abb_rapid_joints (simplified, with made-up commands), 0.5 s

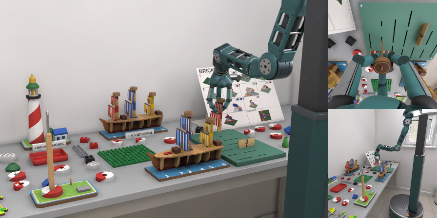R joints -16 12 88 -22 -67 -143, 500 89 900, -1 2 -100, -95 30 2, 4, tips 0 -9 151, 6 4 151, -13 8 151. Torso joints 814. Base. Camera -1090 768 1342, 93 -26 -25, -27 -96 1
MoveAbsJ [-16.5,12.2,87.6,-21.8,-67.2,-142.8], v10, fine, tool0;
g_MoveTo 4.5;
Set_thumb [0.0,-9.1,151.0];
Set_index [6.3,3.7,151.4];
Set_middle [-13.1,7.6,150.7];
Set_torso [814.2];
Set_base [0.0,0.0,0.0];

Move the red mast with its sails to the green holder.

MoveAbsJ [-15.8,12.3,84.3,-22.3,-63.6,-142.0], v30, fine, tool0;
g_MoveTo 5.4;
Set_thumb [1.0,6.9,141.0];
Set_index [-14.7,-10.3,134.4];
Set_middle [7.9,-2.4,137.7];
Set_base [-0.1,0.0,0.0];
